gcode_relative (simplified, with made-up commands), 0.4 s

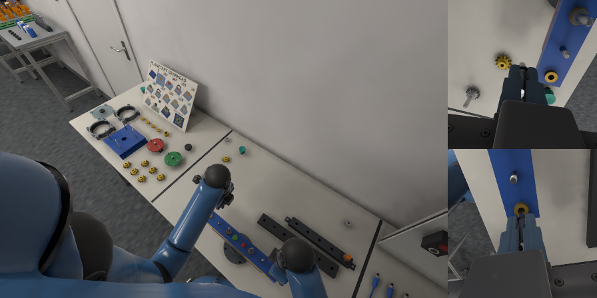R 253 -108 154, 0 0 -100, 93 -37 0, 9. L 402 133 172, 8 -2 -100, -95 30 -8, 9. Base. Camera 103 24 908, 59 20 -78, 32 -95 0

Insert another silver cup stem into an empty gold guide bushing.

T1 G91 G1 X-0.4 Y1.1 Z-1.4 A0.0 B0.0 C0.0 S0.0
T2 G91 G1 X0.0 Y0.0 Z0.0 A0.0 B0.0 C0.0 S0.0
